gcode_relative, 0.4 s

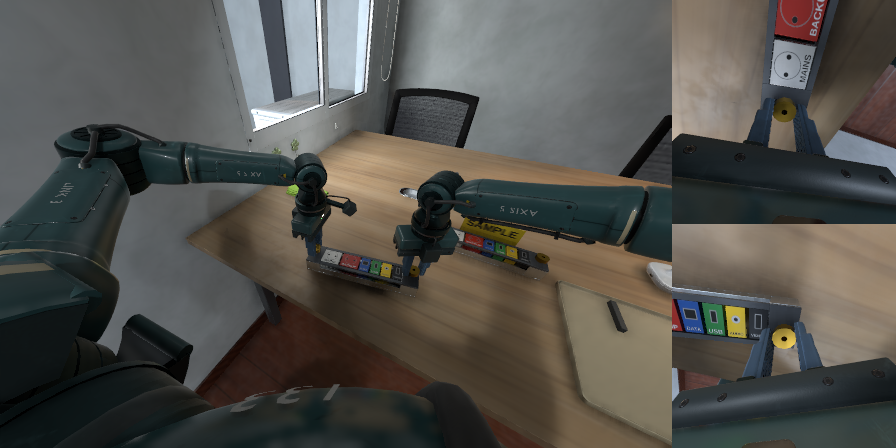R 478 4 815, 1 0 -100, 44 -90 1, 26. L 453 247 813, 0 1 -100, -100 -4 0, 25. Base. Head 24 40. Camera 107 34 1227, 70 31 -64, 41 -91 0

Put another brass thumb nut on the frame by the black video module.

T1 G91 G1 X0.7 Y-1.8 Z-0.2 A-0.1 B0.3 C0.0 S0.0
T2 G91 G1 X0.0 Y0.0 Z0.0 A0.0 B0.0 C0.0 S0.4
